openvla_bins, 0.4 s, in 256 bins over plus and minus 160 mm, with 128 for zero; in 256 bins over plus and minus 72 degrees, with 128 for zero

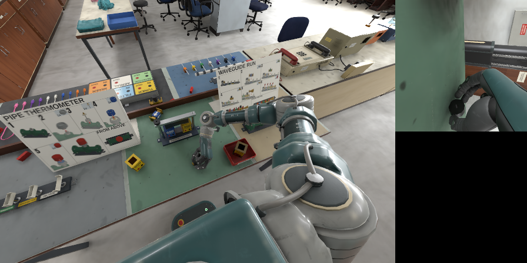R -9 153 652, -65 67 35, 51 73 -46, 29, tips 15 24 124, 23 68 125, 6 68 125, -10 40 66, -22 39 59. Base. Head -24 57. Camera 652, 0 -54 -84

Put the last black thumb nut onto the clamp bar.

128 127 127 130 131 126 28 128 129 128 128 125 128 128 126 128 128 128 128 128 128 128 128 128 128 128 128
